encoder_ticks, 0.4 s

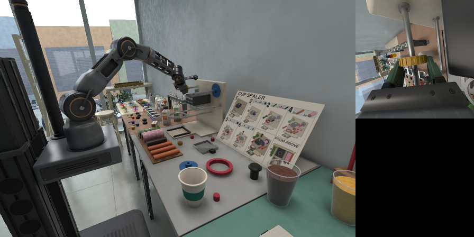R joints -17 42 77 62 29 -17, 677 276 274, 50 61 -62, -2 -71 -71, 52. Torso joints 510. Base. Camera 152 -766 452, 39 87 -32, 90 -43 -7
1852,2527,2922,2759,2379,1853,52,510,0,0,2048

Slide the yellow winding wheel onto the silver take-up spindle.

1876,2682,2644,2612,2472,2016,50,510,0,0,2048
